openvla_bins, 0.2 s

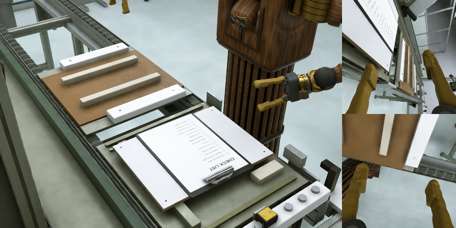R -212 -441 1632, 0 80 59, -57 -49 66, 100. L 289 -59 1286, -96 26 8, -25 -77 -59, 80. Camera 1784, 0 -80 -59

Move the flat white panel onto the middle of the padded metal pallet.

128 128 128 128 128 128 254 128 128 128 128 128 128 204
